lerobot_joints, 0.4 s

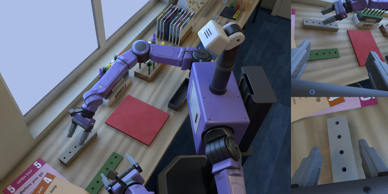R joints 94 21 73 74 90 36 -11, 669 28 90, 44 56 -70, 79 -62 0, 63. L joints 138 96 68 111 114 83 -52, 453 309 336, 38 -78 -49, -80 -54 25, 94. Torso joints 688. Base. Camera 379 756 1225, -3 -65 -76, -100 4 1
{"right_j1.pos": 93.6, "right_j2.pos": 21.0, "right_j3.pos": 73.3, "right_j4.pos": 73.5, "right_j5.pos": 89.9, "right_j6.pos": 35.7, "right_j7.pos": -10.8, "right_grip.pos": 67, "left_j1.pos": 137.6, "left_j2.pos": 95.6, "left_j3.pos": 67.8, "left_j4.pos": 111.4, "left_j5.pos": 113.5, "left_j6.pos": 83.3, "left_j7.pos": -51.6, "left_grip.pos": 100, "t1.pos": 688.2, "forward.pos": 0.0, "left.pos": 0.0, "turn_left.pos": 0.0}

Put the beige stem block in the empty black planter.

{"right_j1.pos": 89.3, "right_j2.pos": 19.9, "right_j3.pos": 72.7, "right_j4.pos": 71.2, "right_j5.pos": 89.6, "right_j6.pos": 32.4, "right_j7.pos": -11.8, "right_grip.pos": 67, "left_j1.pos": 137.6, "left_j2.pos": 95.6, "left_j3.pos": 67.8, "left_j4.pos": 111.4, "left_j5.pos": 113.5, "left_j6.pos": 83.3, "left_j7.pos": -51.6, "left_grip.pos": 100, "t1.pos": 688.2, "forward.pos": 0.0, "left.pos": 0.0, "turn_left.pos": 0.0}
